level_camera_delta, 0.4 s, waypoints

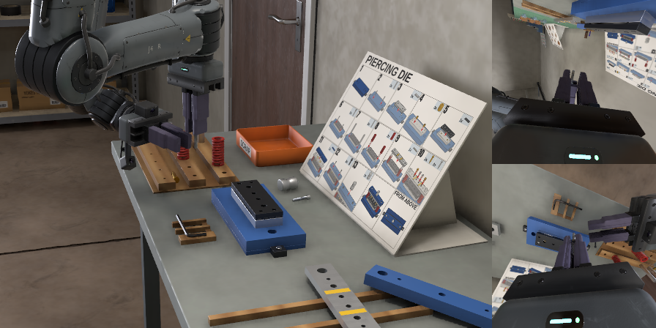R -84 412 1277, 0 100 0, -73 0 68, 9. L -117 453 1306, 73 8 -68, 68 0 73, 17. Base. Camera 605, 0 35 94, 100 -1 0

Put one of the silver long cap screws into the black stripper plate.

R514509493500460500491 L506502563521475530519 B500500500
